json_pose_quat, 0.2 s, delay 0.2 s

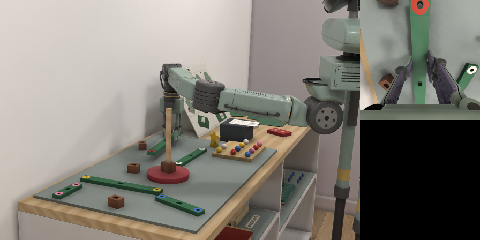R 733 -315 53, 0 1 -100, -97 23 0, 29. Base. Camera 542 1618 585, 8 -97 -24, -100 -9 2
{"arm": {"position": [0.733, -0.315, 0.053], "rotation": [0.002, -0.622, 0.783, 0.004], "gripper": 0.029}, "base": [0.000, 0.000, 0.000]}

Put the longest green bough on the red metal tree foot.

{"arm": {"position": [0.733, -0.262, 0.116], "rotation": [0.013, -0.725, 0.689, 0.016], "gripper": 0.021}}
